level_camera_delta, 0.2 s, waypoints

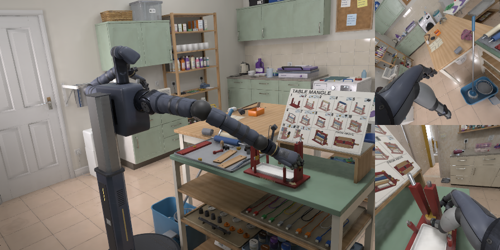R 472 597 1344, 52 72 46, 68 -1 -74, 13, tips 15 27 124, 15 66 125, 6 45 63, -10 43 56, -22 42 51. L -360 312 2192, 0 100 1, -72 0 -70, 96, tips 15 12 123, 21 -106 124, 4 -106 125, -13 -107 122, -28 -104 102. Base. Camera 701, -2 26 97, 100 8 0

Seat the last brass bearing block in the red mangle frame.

R499514500500500500487t502521493i504478492m500500500r500500500l500500500 L499500501 B500500500
